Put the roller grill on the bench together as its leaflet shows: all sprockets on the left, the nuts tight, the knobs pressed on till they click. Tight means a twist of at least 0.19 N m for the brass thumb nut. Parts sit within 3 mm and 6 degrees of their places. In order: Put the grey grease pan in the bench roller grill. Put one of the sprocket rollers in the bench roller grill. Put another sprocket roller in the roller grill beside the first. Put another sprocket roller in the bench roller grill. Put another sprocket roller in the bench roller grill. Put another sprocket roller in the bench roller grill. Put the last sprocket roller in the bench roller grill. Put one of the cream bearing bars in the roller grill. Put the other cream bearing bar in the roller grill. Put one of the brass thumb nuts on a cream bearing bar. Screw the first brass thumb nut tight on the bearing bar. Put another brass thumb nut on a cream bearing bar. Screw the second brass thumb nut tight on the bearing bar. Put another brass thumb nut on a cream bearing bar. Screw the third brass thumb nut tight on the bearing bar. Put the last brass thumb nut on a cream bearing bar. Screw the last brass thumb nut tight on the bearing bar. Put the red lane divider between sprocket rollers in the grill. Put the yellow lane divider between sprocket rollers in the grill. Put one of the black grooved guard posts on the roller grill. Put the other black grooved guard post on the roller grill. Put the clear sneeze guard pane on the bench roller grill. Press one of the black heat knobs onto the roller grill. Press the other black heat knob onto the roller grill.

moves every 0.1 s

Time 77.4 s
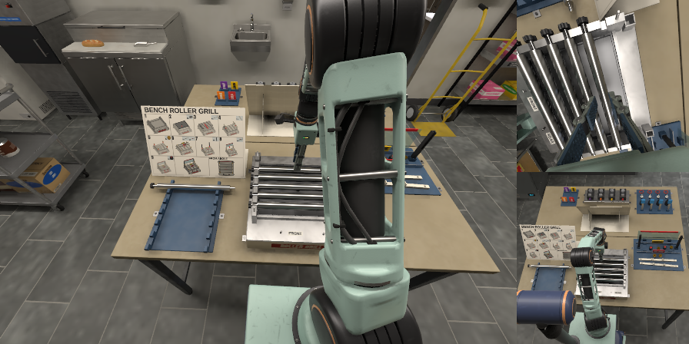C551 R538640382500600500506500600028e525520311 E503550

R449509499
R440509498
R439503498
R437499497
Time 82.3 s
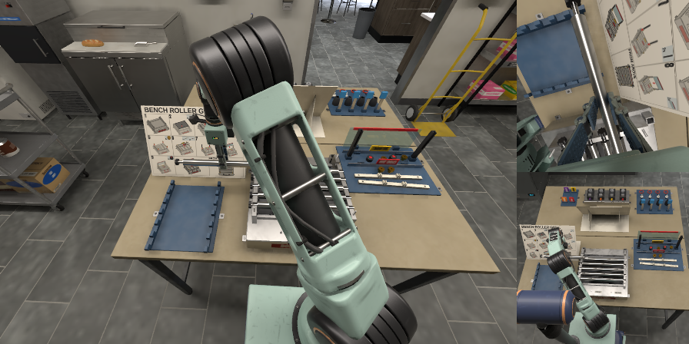C551 R475642385500600500506500600024e497530311 E503550

R563499508
R561499508
R563498508
R563498508
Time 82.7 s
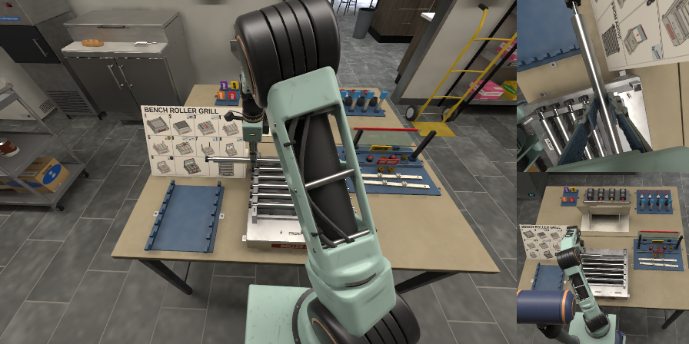C551 R499642387500600500506500600024e509526313 E503550

R562499508
R563499509
R562499508
R559499507501500500500
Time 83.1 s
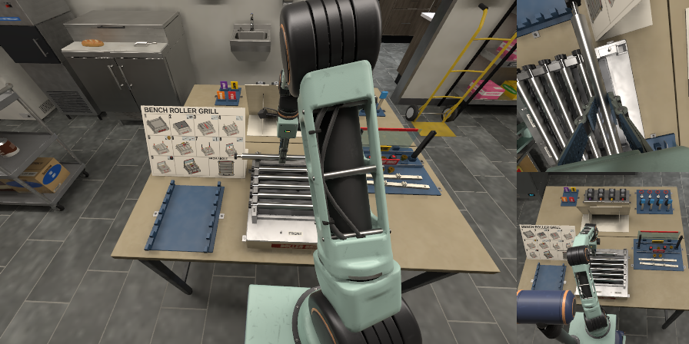C551 R530641391500600500506500600024e520525316 E503550

R551501506
R537504505
R520508503
R506509501
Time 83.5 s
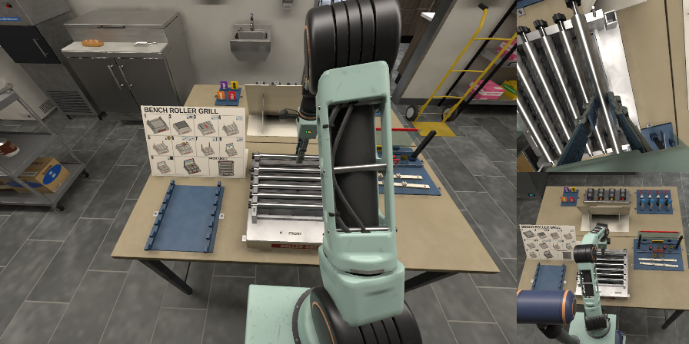C551 R544644392499600500506500600024e527526319 E503550

R500506500
R500503500
R500502500
hold
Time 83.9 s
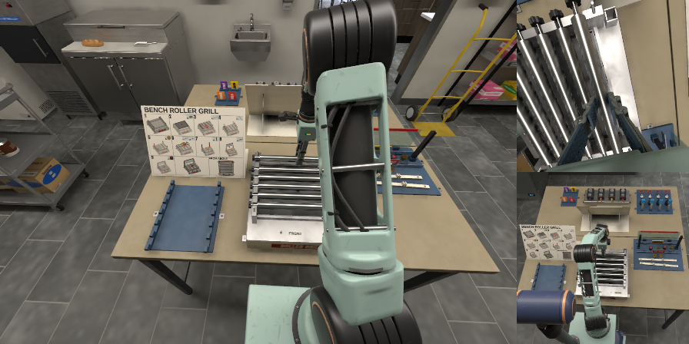C551 R544646392500600501506499600024e527527320 E503550

hold
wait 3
R499500500
R499501501
R500503501
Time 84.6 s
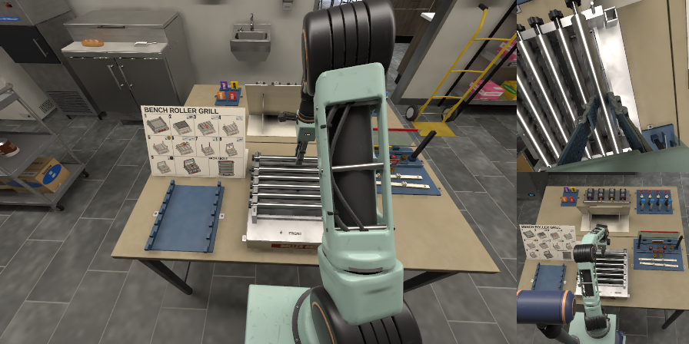C551 R543646392500600501506499600024e527527320 E503550

R500505500
R500505500
R500505499
R500504500
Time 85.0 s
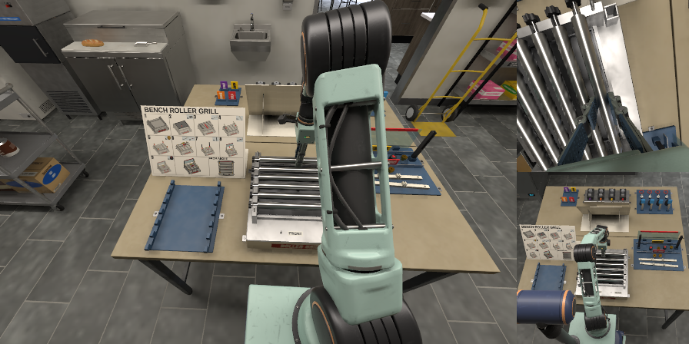C551 R543649392500600501506499600024e527528321 E503550

R500504500
R500505500
R500505500
R500505500
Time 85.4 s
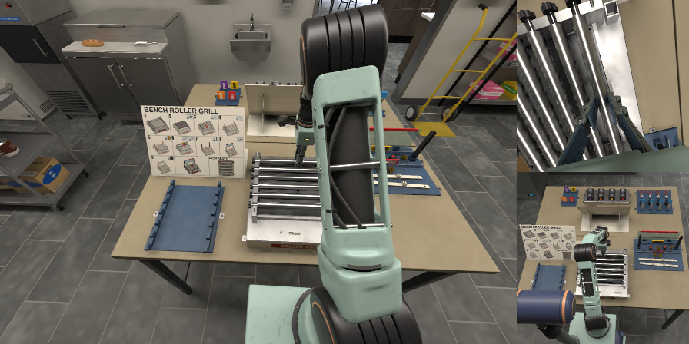C551 R543651392500600501506499600024e527529322 E503550

R500503500
hold
hold
R500502499500500500510
R500502500500500500504
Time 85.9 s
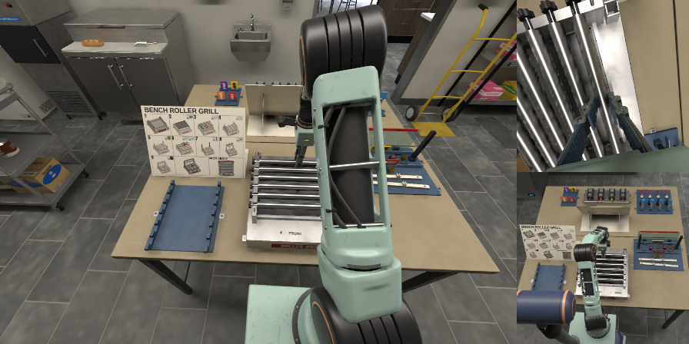C551 R543652392500600501506499600028e527530323 E503550

hold
hold
R500491499
R500475499
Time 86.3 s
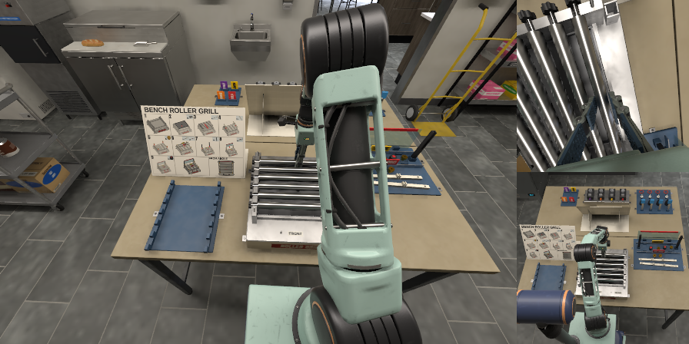C551 R543651392500600501506499600028e527529322 E503550

R505462495
R514457487
R527471475499500500500
R539492464
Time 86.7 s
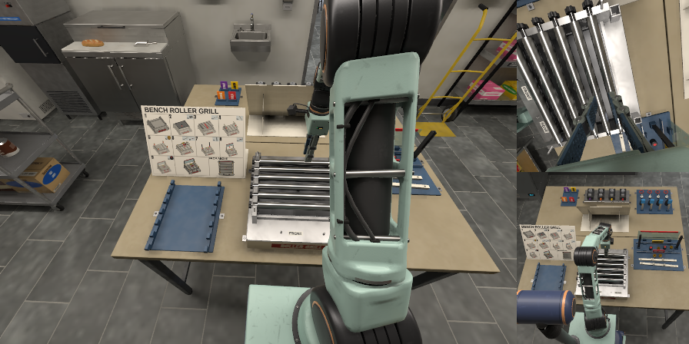C551 R549635387500600501506499600028e530520313 E503550

R542508461
R537511466
R529509473
R520506482
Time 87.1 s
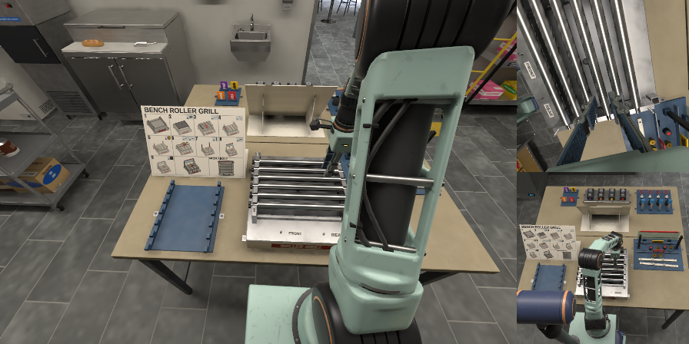C551 R565639372500600501506499600028e536516307 E503550

R513504488
R507502493
R504501496
R502501498
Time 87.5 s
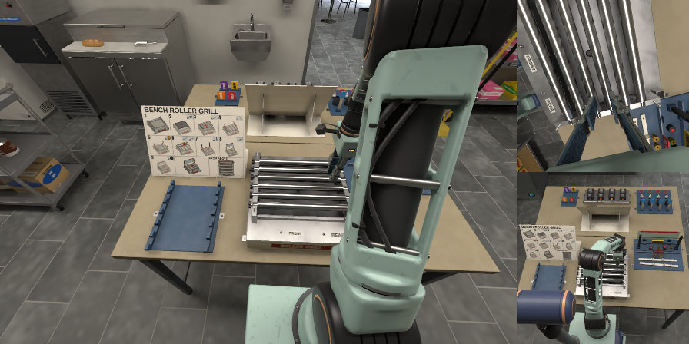C551 R569640368500600500506500600028e538515306 E503550

hold
hold
hold
R500500500500501500500
hold
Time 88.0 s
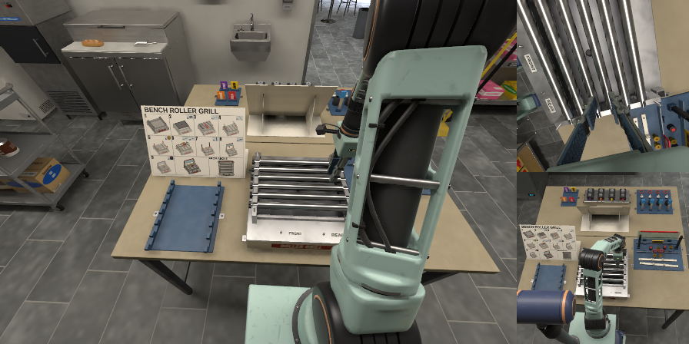C551 R569640367500600500507500600028e538516306 E503550

hold
B500499500
B501496500
B502493500
B503488500
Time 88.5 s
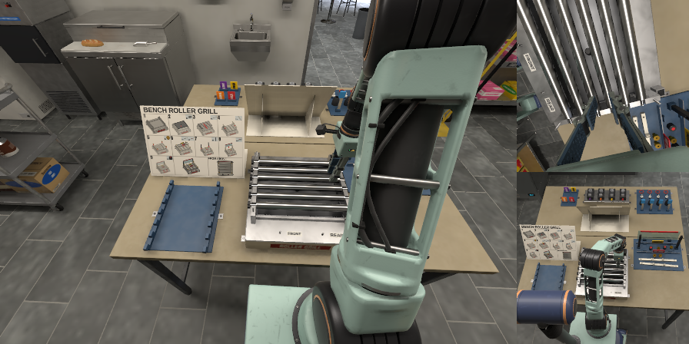C551 R569640367500600500507500600028e539515306 E503550

B504484500
B505481501
B506477501
B506474500
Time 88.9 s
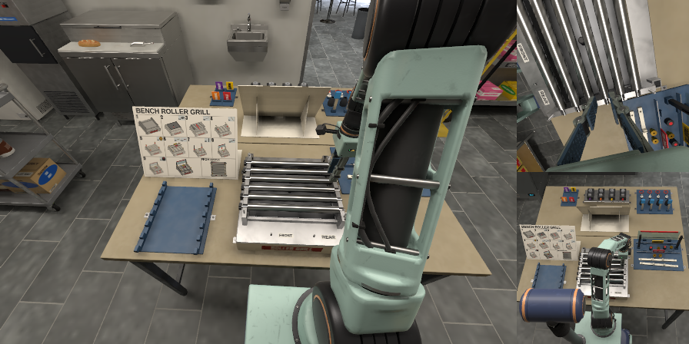C551 R569640367500600500507500600028e538515306 E503550

B507471500
B508469501
B509467501
B509464501
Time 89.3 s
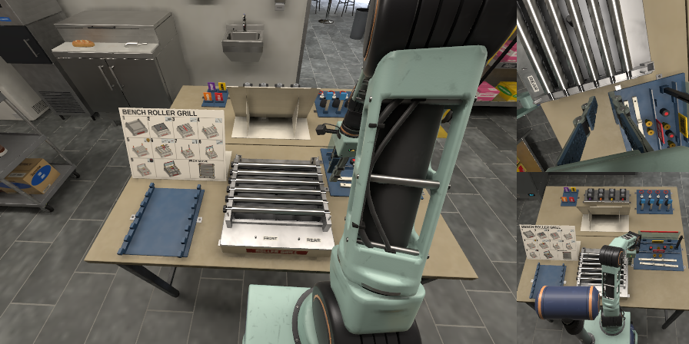C551 R569640367500600500507500600028e540515306 E503550

B509463500
B509463500
B510462501
B510461501
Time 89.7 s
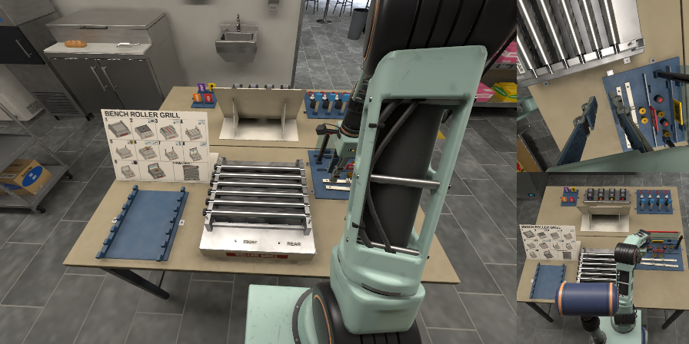C551 R569640367500600500507500600028e538516306 E503550

B510461501
B509463501
B509463501
B509465500
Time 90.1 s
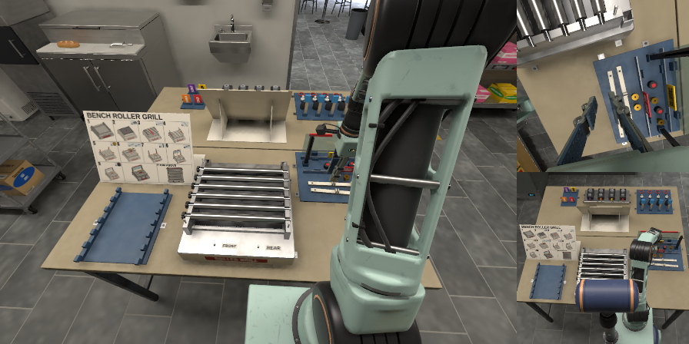C551 R569640367500600500507500600028e538516306 E503550

B509467500
B508469500
B507472501
B506475501
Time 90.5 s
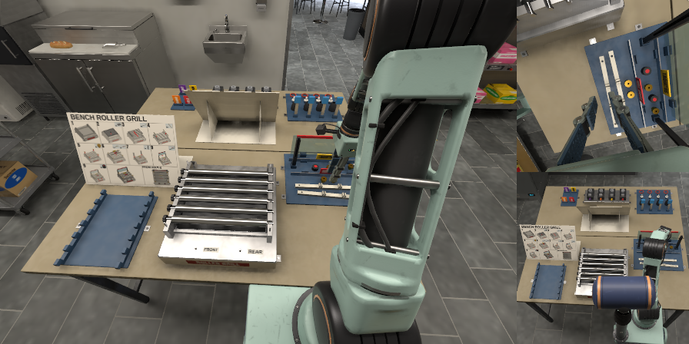C551 R569640367500600500507500600028e538516306 E503550

B505479500
B505482500
B504486500
B503489500
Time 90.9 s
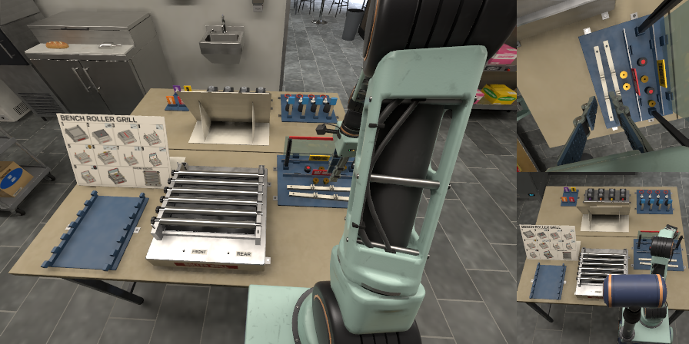C551 R569640367500600500507500600028e538516306 E503550

B501494500
hold
hold
hold
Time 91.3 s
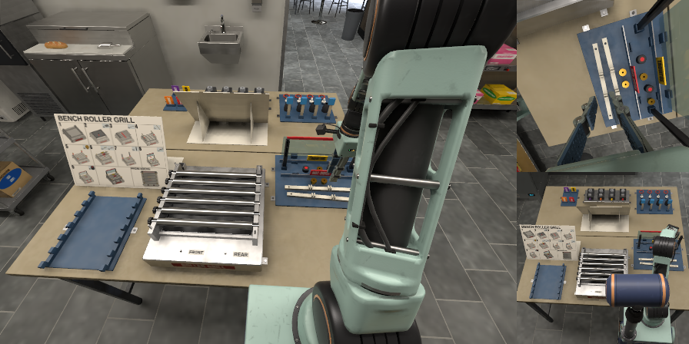C551 R569640367500600500507500600028e538516306 E503550

hold
hold
R500511500500501500500
R500523500500502500500
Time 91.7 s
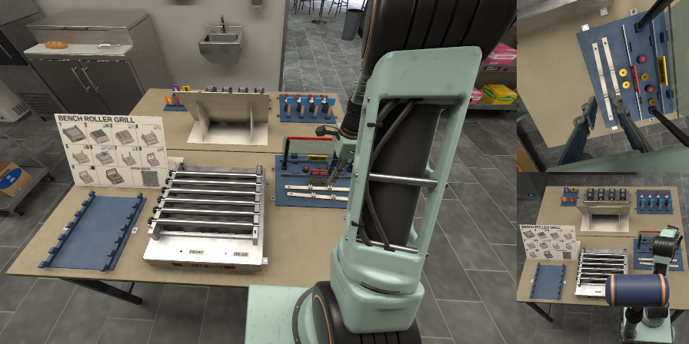C551 R569643368500600500508500600028e538516307 E503550

R501534501500502500500
R502538501500502500500
R501541501500503500500
R501540501500503500500
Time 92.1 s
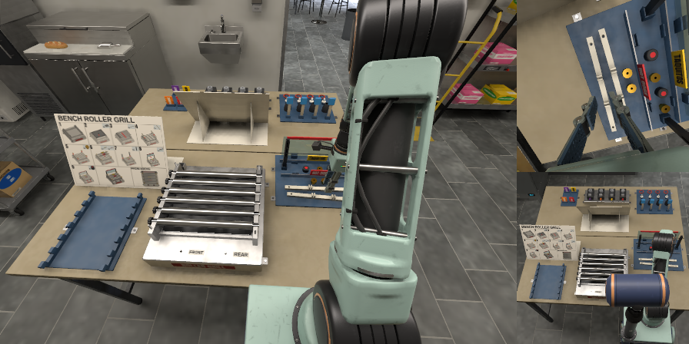C551 R570660368500600499512501599028e540523316 E503550

R500536500501502500500
R500529500
R500526500
R500523501
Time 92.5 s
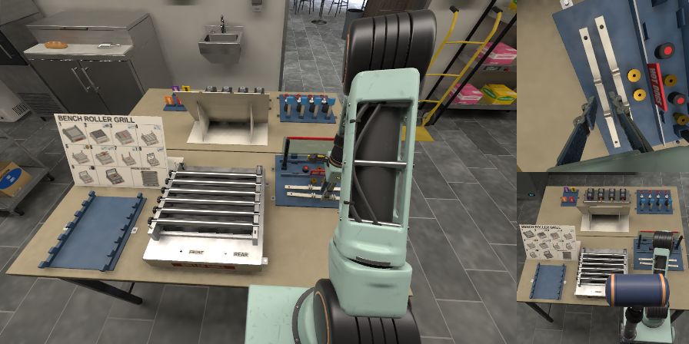C551 R570672368500600500513500599028e542531324 E503550

R500515500
hold
hold
R500499500500500500480
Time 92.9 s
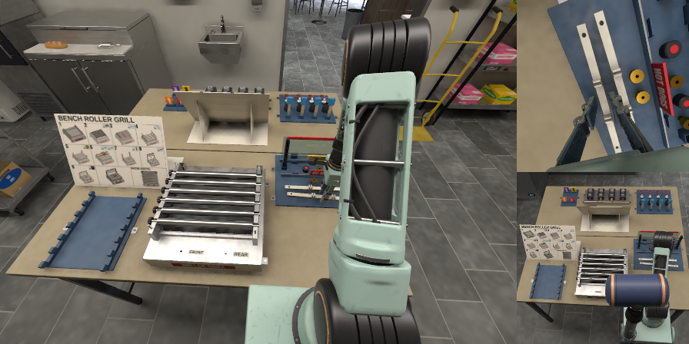C551 R570675368500600500513500599028e543533326 E503550

hold
hold
hold
hold
hold
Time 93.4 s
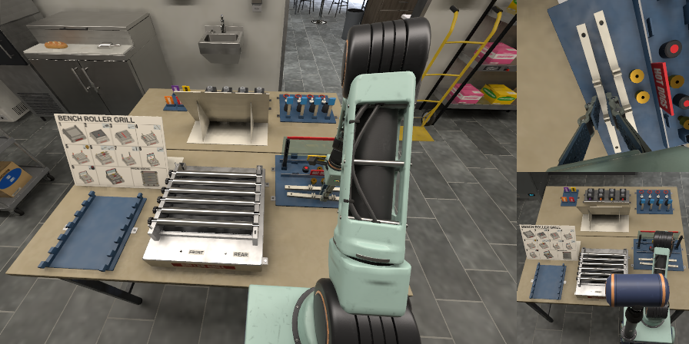C551 R570675368500600500513500599015e543533326 E503550

R499484500
R496468500500499500500
R482458498500494500500
R467455496500489500500
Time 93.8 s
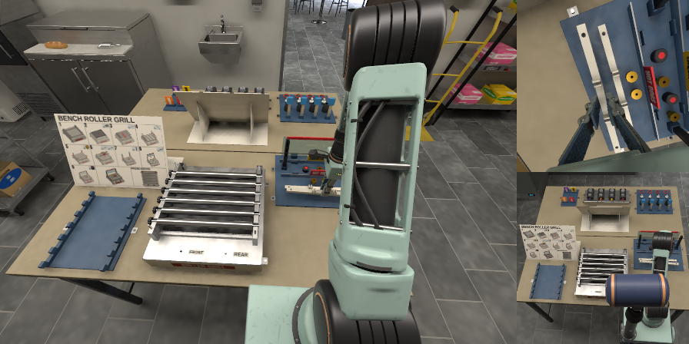C551 R566664368500600501509499600015e539526319 E503550

R458455496499487499500
R455459495499485500500
R452464495499484500500
R448469495499483500500
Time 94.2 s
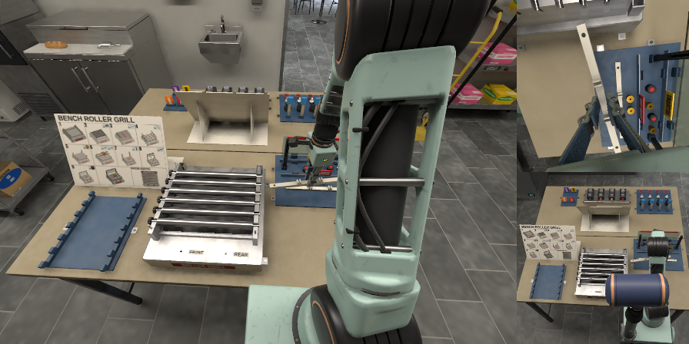C551 R550648366500600501490499600015e530515304 E503550

R443480495499482500500
R439491495500481501500
R439495494500481501500
R439495494500480500500
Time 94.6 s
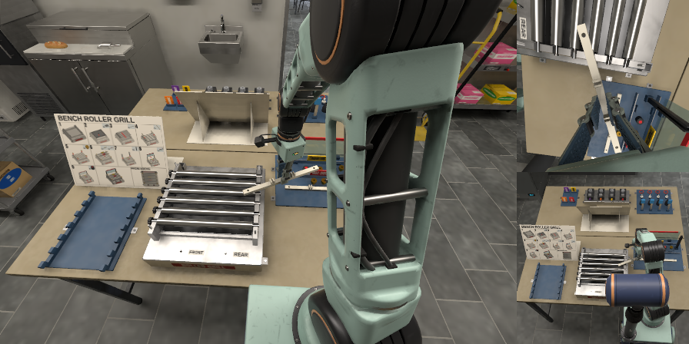C551 R524640364500600500464500593015e523512297 E503550

R438494494500480500500
R439495494499481501500
R438495494499480501500
R438495494500480501500
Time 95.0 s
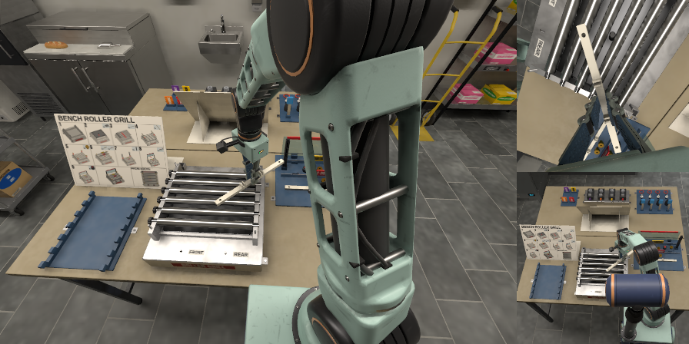C551 R494638362501600499435501576015e516513297 E503550

R437496494500480501500
R438496494500480501500
R439497495500480501500
R437497494500480501500
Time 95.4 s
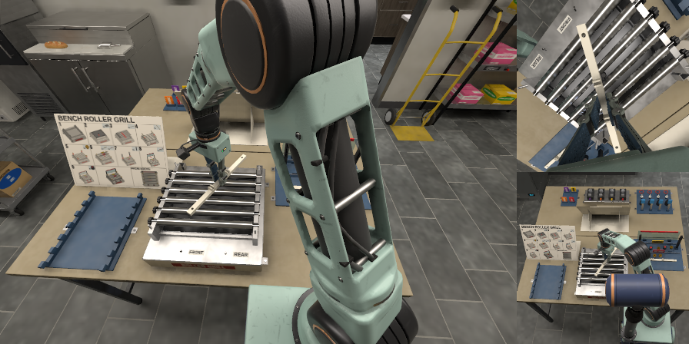C551 R467636360501600499415501553015e507517299 E503550

R437497494500480501500
R438497494501480501500
R438497495501481501500
R439497494500481501500
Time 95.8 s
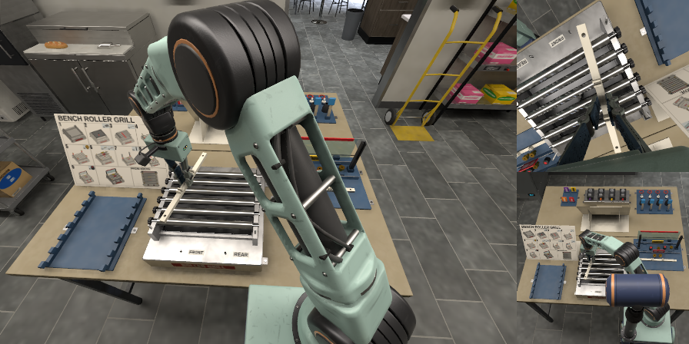C551 R439635358501600500403501525015e495525302 E503550

R450500495500484501500
R463504497500488501500
R480507499500494501500
R493508500500498501500
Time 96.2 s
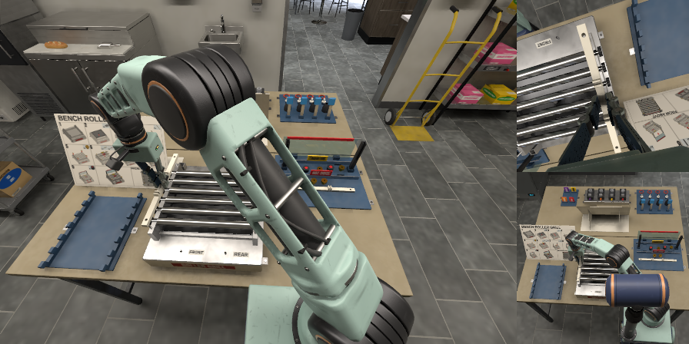C551 R423636356501600499400501507015e486534305 E503550

R500506500
R501504500
R500502500
R500501500
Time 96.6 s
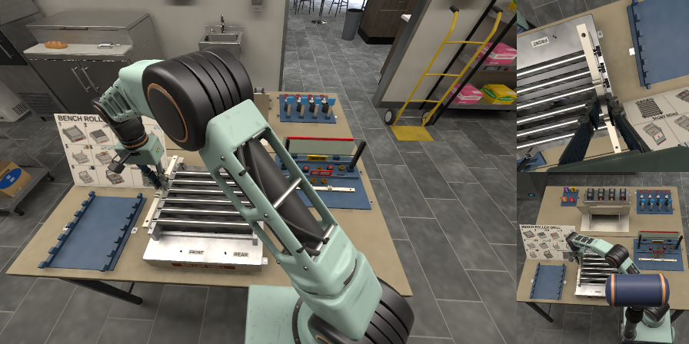C551 R423639357500600500400500507015e486534306 E503550

hold
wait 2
R500500499
R499500498
R498502498
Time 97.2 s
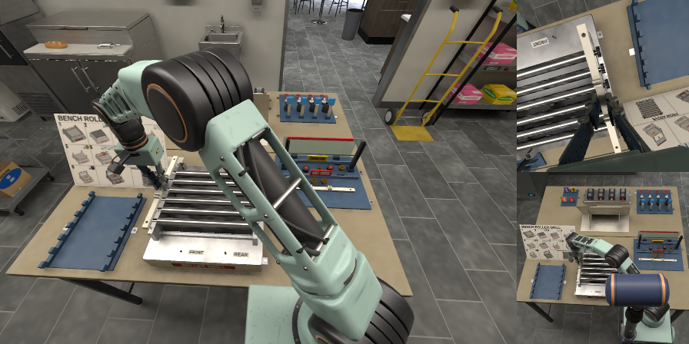C551 R422639356500600500400500507015e486534305 E503550

R499503499
R500505500
R500505500
R500505500
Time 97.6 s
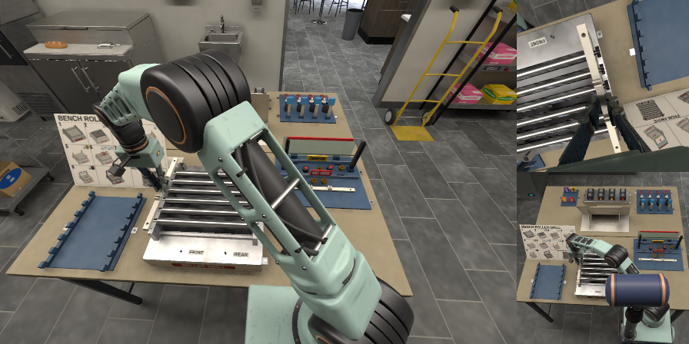C551 R422641356500600500400500507015e485535306 E503550

R500505500
R500505500
R500505500
R500505500
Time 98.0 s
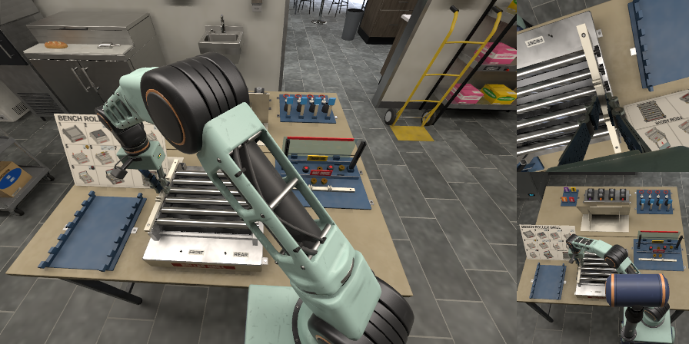C551 R422643356500600500400500507015e485536306 E503550

R500505500
R500504500
R500504500
R500505500
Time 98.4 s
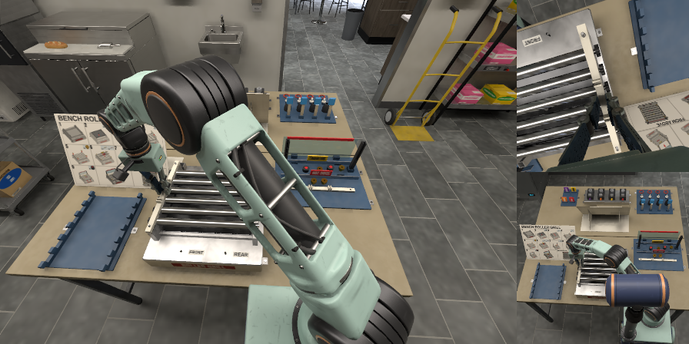C551 R422646356500600500400500507015e484537307 E503550

R500505500
R500503500
R500502500
hold
hold
R500500500
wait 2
